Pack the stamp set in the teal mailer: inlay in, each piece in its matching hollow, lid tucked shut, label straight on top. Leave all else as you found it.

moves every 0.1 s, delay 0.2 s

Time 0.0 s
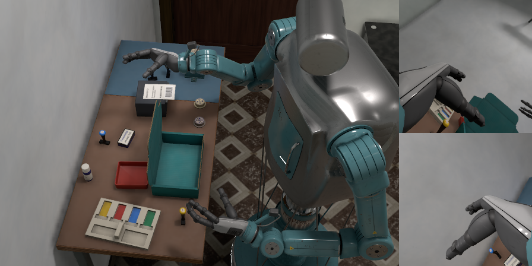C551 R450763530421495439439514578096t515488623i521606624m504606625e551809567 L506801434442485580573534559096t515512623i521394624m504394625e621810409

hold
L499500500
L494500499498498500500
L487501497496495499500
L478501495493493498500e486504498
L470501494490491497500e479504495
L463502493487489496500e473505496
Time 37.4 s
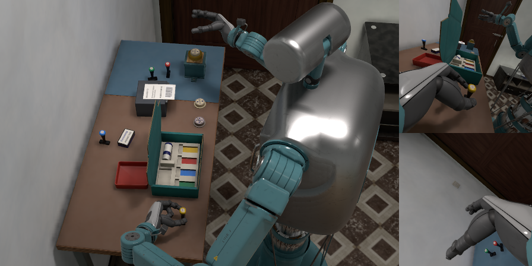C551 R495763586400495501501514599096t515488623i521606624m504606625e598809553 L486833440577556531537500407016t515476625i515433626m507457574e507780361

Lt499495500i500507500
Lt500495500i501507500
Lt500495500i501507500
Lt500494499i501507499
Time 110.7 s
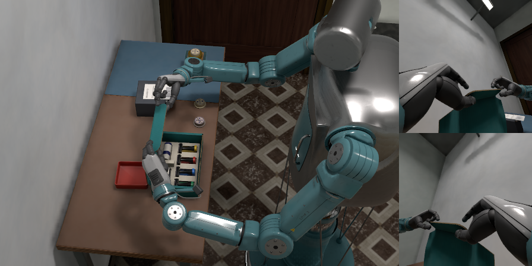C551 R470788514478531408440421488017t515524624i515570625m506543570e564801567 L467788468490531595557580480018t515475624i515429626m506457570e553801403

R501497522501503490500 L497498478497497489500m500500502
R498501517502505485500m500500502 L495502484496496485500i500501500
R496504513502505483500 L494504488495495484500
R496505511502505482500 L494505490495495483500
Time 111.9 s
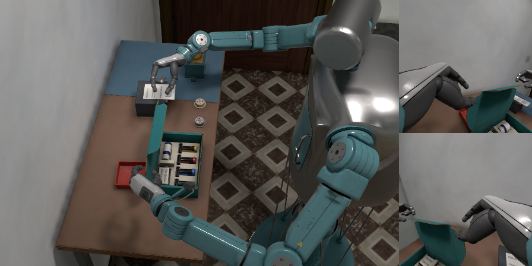C551 R468792533487551415403474499014t515526624i515567626m506543574e565783594 L462792449499551586595526485015t515474625i515432626m506457574e551782377

R495509505502505484500 L494509496495494484500
R495513497502504486500 L496512503496495486500
R497513489501503492500 L498513511497498492500
R498512486501501497500 L500512515499499497500
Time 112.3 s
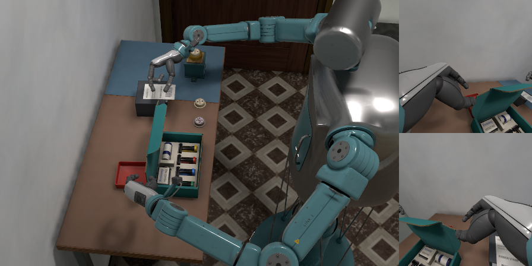C551 R466795536495556418400498505014t515526624i515567626m506543574e561778595 L460795446506556582600502492015t515474625i515432626m506457574e547777376

R500507490 L501507510
L501502504
hold
hold
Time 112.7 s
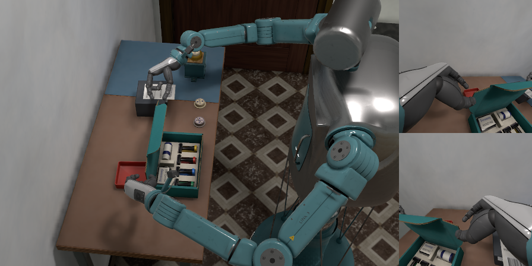C551 R465799532497558418400504507014t515526624i515567626m506543574e560779593 L460799451507557582600497494015t515474625i515432626m506457574e546778378

R499505494t500502501i500496500 L501505507t500496500i500504500
R499510487500499501500t500504501i500494500 L502509513500501501500t500494500i500506500
R499511485t500504500i500494500 L502511516i500506500
R499509487t500506500i501493500 L501510514t500495500i500506500
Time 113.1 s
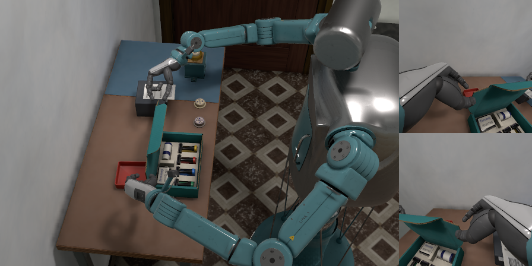C551 R465801530497558418400503506012t515527625i515566626m506543574e559780591 L460801453507557582600497493012t515472625i515434626m506457574e545779379

R499506492t500506500i501494500 L501506509t500495500i501506500
Rt500505500i501493500 Lt500495500i501506500
Rt500506500i501493500 Lt500495500i501507500
Rt500506499i501494499 Lt500495500i501506500
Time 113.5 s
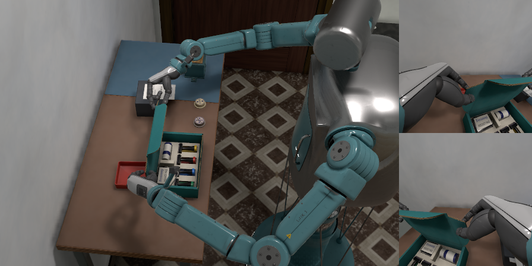C551 R465804526497558418400502506002t515533625i516558626m506543574e558781589 L460804458507557582600498493002t515466625i516441626m506457574e545780381

Rt499506499i500496499 Lt500495500i501506499
Rt500503499i500497499 Lt500496499i500503499
Rt501507497i501492497m500500498 Lt500494498i501508498
R501500500500501500500t501512496i502487495m500500497 L500501500500498500500t501490496i502512496m500500497
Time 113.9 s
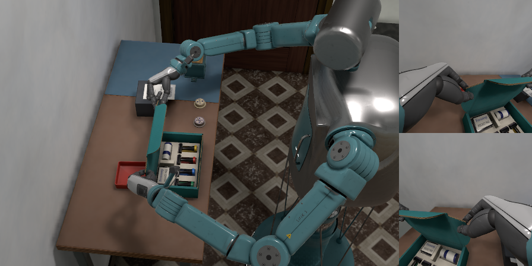C551 R465804526497558418400503506000t515538625i517553626m506543574e558781589 L460804458507557582600498493000t515462625i517447626m506457574e545780381

R503501500500507500500t501513495i502486494m500500497 L503501500499493500500t501486494i502514494
R505501500500513500500i502487495m500500497 L506501499499488500500m500500497
R507500499501515500500m500500497 L507501500500486500500i502513495m500500497
R506500498501514500500m500500497 L506501500500485500500m500500497
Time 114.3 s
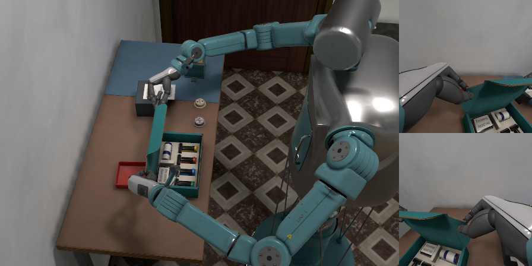C551 R465804525491557419401503513000t515538624i517551625m506543571e561782591 L461804458502558582600497500000t516461624i517449626m506457571e547781379

R505500498500514500500m500500497 L505501500500485500500m500500497
R505501498500515500500 L505501501500485500500e512516505
R506501497500515500500t502512496m500500497 L506501501500485500500t502488496m500500497
R505501497500515500500e508517487 L506501502499485500500
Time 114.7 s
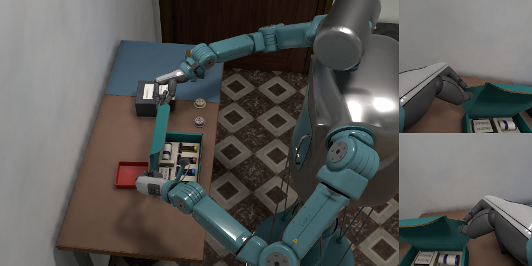C551 R467804525474558423406502533000t514539624i517552625m506544567e566788590 L463804458484558580598498521000t515460624i517448626m506457568e552786380

R505501496500515500500m500500497 L505501503499485500500m500500497
R505501496500514500500 L505500503500486500500
R505501495501514500500 L505500504500486500500
R504500494501515500500t504511497m500501499 L505500504500485500500m500499499
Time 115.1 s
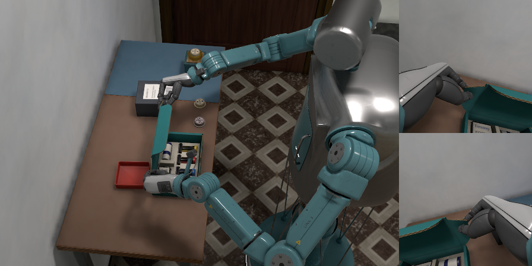C551 R469804525457558431416502554000t514540624i516552626m506544564e570795584 L465804458467558574591498542000t514460624i517448626m506457565e557794386

R504500494500515500500 L505501505500485500500
R505501493500514500500 L505500506499486500500
R504501492500514500500 L505500507499486500500
R503500491500514499500 L504500507500485500500e500510527
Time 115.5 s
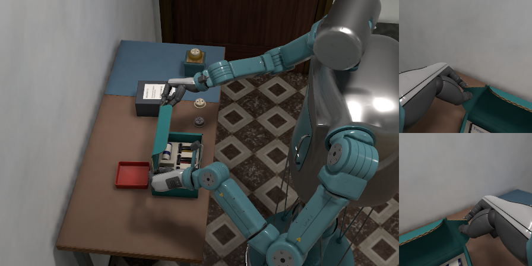C551 R470804524443558442429502571000t514540624i516552626m506544563e571802574 L466804458452558565579498561000t514460624i517448626m506456563e559801395

R503500491501514499500 L504501508500485500500t504488496m500499499
R504501491501514500500e495506475 L504501508499486500500
R504502490500512500500 L505501509499489500500
R503501489500509500500 L505500511500491500500
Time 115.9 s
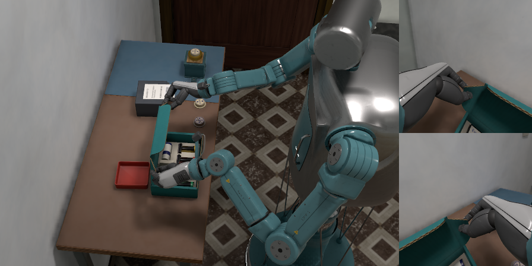C551 R472804523432559456446501584000t514541624i516553626m506545563e570805563 L467804459438559553564499577000t514459624i517447626m506455563e559805406

R502501488e495500487 L504500511
R502501488501501499500e493498496 L503501511
R501501489e492496500 L502501510t504490497i503516494
R499501491e494496501 L501501509
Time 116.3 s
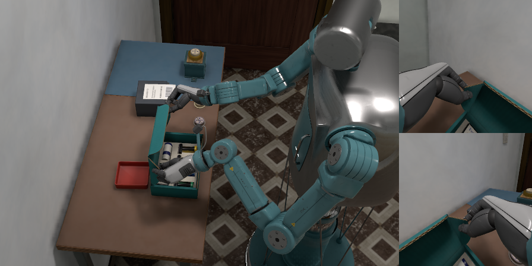C551 R473804521427559464456501590000t515541624i516554626m506545563e569806559 L469804461432558545555499584000t515459623i516446626m506455562e559807412

Re496497501
hold
Lt500489496
hold
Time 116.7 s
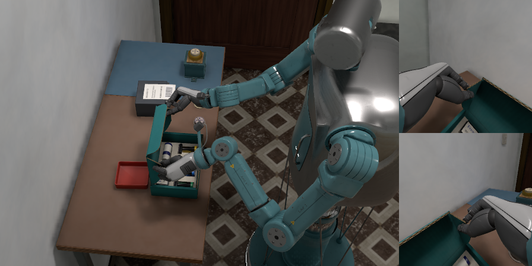C551 R473804519427559465457501590000t516540624i516553626m506545563e567805559 L469804463432558545555499584000t518460624i519446626m506455562e559807413

R500501495t500507498i502488496 L501500505t500491497i500513495
R503501492500499500500t500502499i501496499 L502500506t500497499i500504499
R506501488500500500500t500499500i500501500 L504500508500503499500t500501500i500499500
R505501486t500499500 L505500511t500502500
R502501485t500498500i500500499 L504500513t500502500i500500499
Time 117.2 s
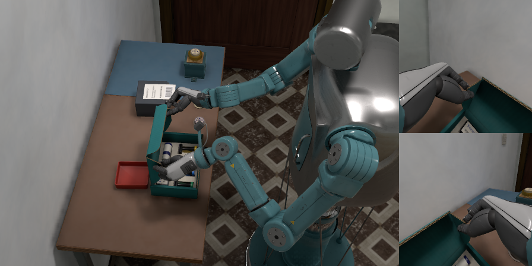C551 R474804518427559465458501591000t516539624i516555627m506545563e568805558 L470804464433559545555499584000t518460624i519444627m506455562e560807413

R500502486t500497500i500498499 L502500515t500502500i500498500e494498506
R499502486t500494500i500502498m500500502 L501500515t499505500i500494499m500501502e492497504
R499502487t499487499i500506497m500499505 L501501513t497510499i499489497m500501505e494498504
R499502489t499487500i500506497m500499504 L501501511t497512499i498486496m500501506
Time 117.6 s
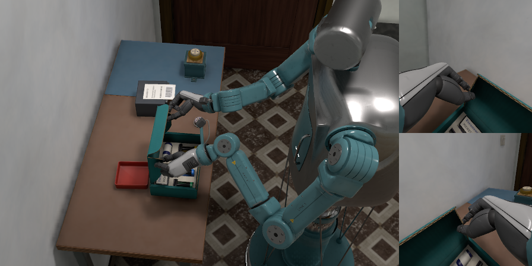C551 R475804513426558466458501591002t516536624i515562627m506545563e567806554 L471804468433559546556499583003t519465625i519441628m506455562e558807415

R499501491t499493500i501503497m500499507 L501500508t498507500i497491495m500500506
R499501494t500499500i501498498 Lt499501500m500500506
Ri501495499m500500505 L500501503i497503498m500500505
R500501498500498499500i501494499 L500501502500502500500i498507500
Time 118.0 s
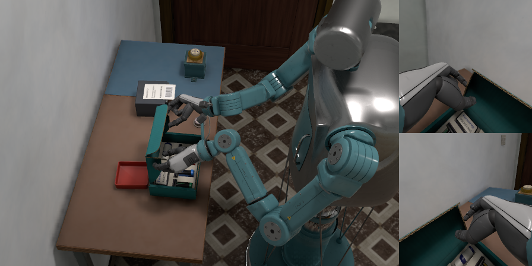C551 R475804510427559466458501591018t515525624i515573624m506543570e566806552 L472804471434559546556499583021t516475624i516423623m506456569e557806417

R501501502500493499500i501493500m500500502 L500501497500507500500i499509500m500500502
R502501508500487499500i501492500 L500501491500513500500i500510501
R502501512500483499500i501492500e508495538 L500501487500516499500i500510501
R503500514500481499500i501493500e508491543 L500500486500518499500i500509500
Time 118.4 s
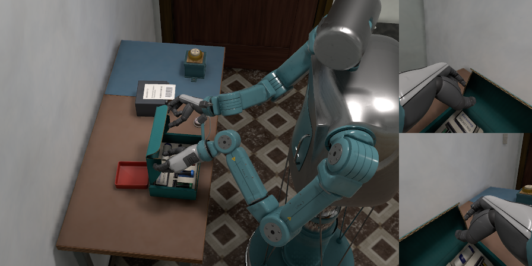C551 R475804511429559461453501588016t516526624i515571624m506543574e568806557 L472804470436558550561499579018t516474624i514426623m506456574e558806411

R502499515501481499500i501494500e506488542 L499500485498519499500i500508500
R500499515502482498500i500496500e504485539 L498500485497518498500i500506500
R499499515503483496500 L496498485496518497500
R498498516504483495500i500499500 L496498485495518496500
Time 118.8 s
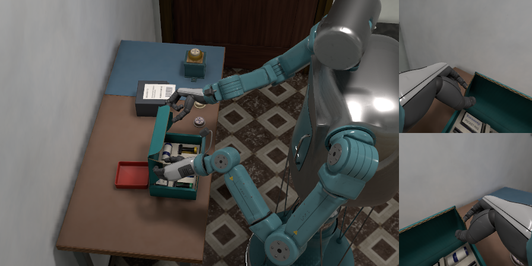C551 R477804516443561445431501572013t516526624i516565625m506543574e570801575 L472804464452560564580499560014t516474624i515434625m506456574e559801394

R498499516505482495500i499503500 L496498485495517496500i500499500
R498499515505482495500 L495499486495517496500i500497500
R498499513504483495500 L495499488495517496500i500496501
R497498511503483495500 L495499489495517495500
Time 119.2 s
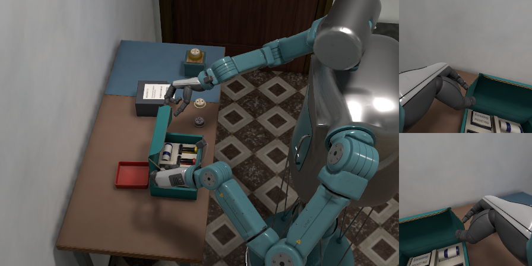C551 R476804523463568437415502552013t516526624i515565625m506543574e568791588 L471804458473567569592498538013t516473624i515436625m506456574e555790381

R497498511503483494500 L495499490495517495500e486473486
R496499510504483494500 L494499491495517495500
R492499507503483494500 L491499494496517494500
R489499504503483494500 L488499497496517494500
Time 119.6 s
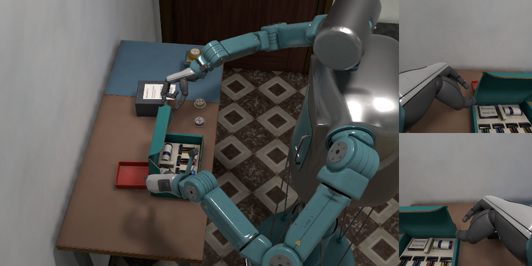C551 R476803528485573434405507530014t516526624i515566625m506543574e565782595 L470804453495574568599493514014t516473624i515433626m506456574e549779376

R486499502503483494500 L486499501496517495500
R485499500503483494500 L486499503496518495500
R484499497502482494500 L485499506497518495500
R484500494502482495500 L485500509497517495500
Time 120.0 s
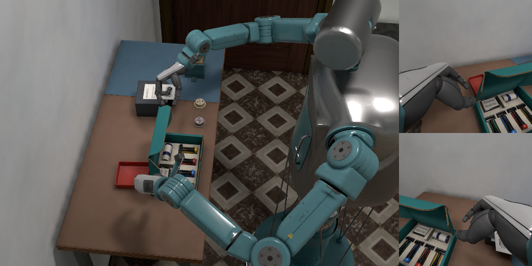C551 R472803529508577436401515506014t516526624i515566625m506543574e555775591 L465803452518577562598485490014t516473624i515433626m506456574e540774381

R484501489503483495500 L486501514496517496500
R484501484503483495500 L487501519496517496500
R485501483503485495500 L489501519496515496500
R488501485503488496500 L491501516497512497500
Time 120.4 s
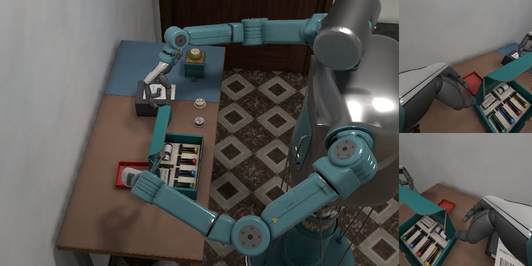C551 R466803526530577444405523481014t516526624i515566625m506543574e541769577 L460803457538577551591477466014t516473624i515433626m506456574e528769397

R494501492502493498500 L495500509498507498500
L499500503
hold
hold
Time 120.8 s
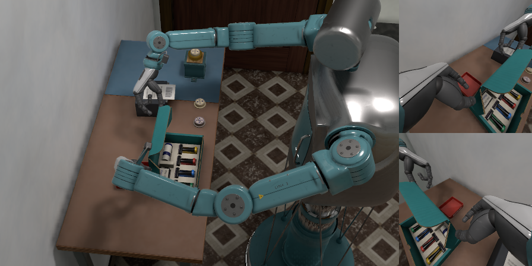C551 R462803521542577451410528467014t516526624i515566625m506543574e534763567 L457803462549577541584472453014t516473624i515433626m506456574e522763408

hold
hold
R507500498500501504500 L506500498500500504500
R515499496501502508500 L513499497501501508500
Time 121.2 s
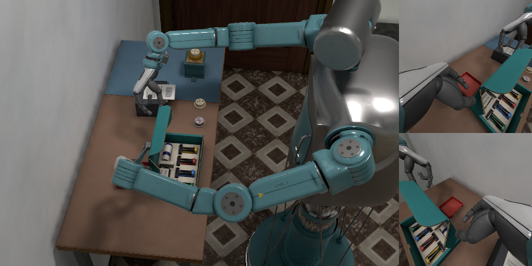C551 R462803521541577452410528468014t516526624i515566625m506543574e534764567 L457803462549577541584472453014t516473624i515433626m506456574e522763408

R516499496501501507500e518512526 L514499499501501507500
R511499496500500504500 L510499502501500504500
R506500495500500503500i500501501 L507501503501500503500
R506501495500500502500t500500501 L507501504500500503500
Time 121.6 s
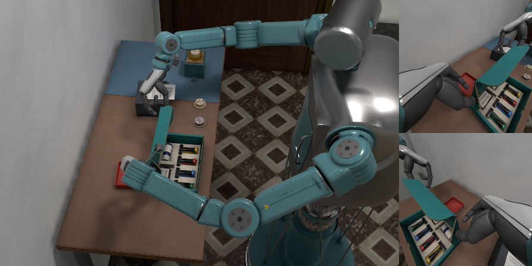C551 R468803520533581452407520469013t515526624i515566625m506543574e541769577 L462803462542581542586480453014t515473624i515433626m506456574e527768399

R506501495500500502500 L507500504500500502500
R506501494500501503500 L507500504501500502500
R505501494500503503500 L506501504501498503500
R505501495500505503500t501501500 L506501504500495503500
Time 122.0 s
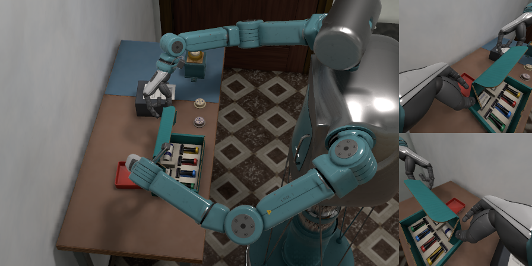C551 R470803517530582452406516470014t514526625i515568626m506543574e543771579 L465804463538582542587484453014t514474624i515433626m506456574e529771396

R505500496500507503500 L506501503500492502500
R505501497499508503500t502501500 L505500502501491502500t502500500
R506502498500506505500 L506501500501494505500e510503485
R508502498501503507500t503501500 L508502499501498508500
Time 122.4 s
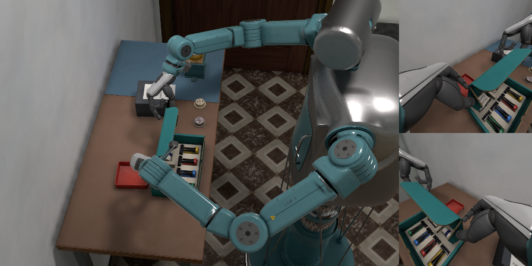C551 R472804516522583449403512479014t513526625i515568626m506543574e547773583 L467804464531583546591487461015t514474624i515433626m506456574e533773392

R512504498501501511500 L513504499502500512500t503500500
R515506497501500515500t503501499 L515505499502500515500
R517506497501500517500t503501499 L517506499502500516500
R516507497502500516500t503500500 L516507499502500515500
